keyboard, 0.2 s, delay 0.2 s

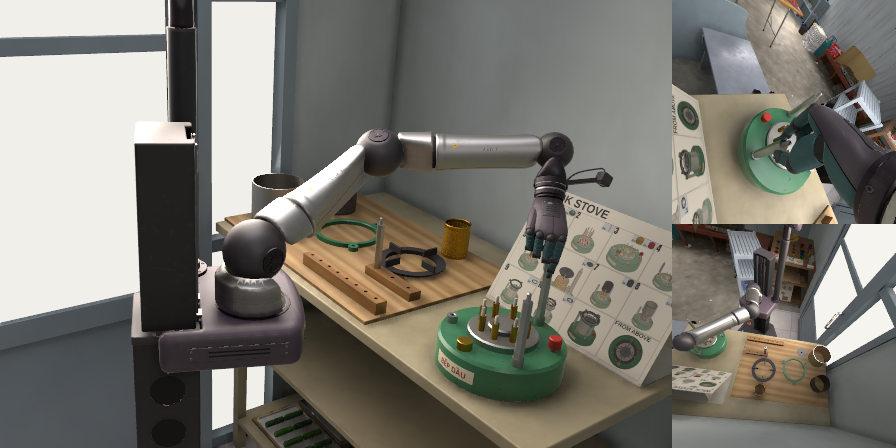R 454 581 1292, 0 100 0, -19 0 -98, 4, tips 15 32 124, 16 59 125, 6 45 63, -10 42 56, -22 42 51. Base. Camera 776, 2 37 93, 100 -6 0

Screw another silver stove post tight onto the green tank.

> q7 z5 thumb 1 -5 0 index -1 6 1
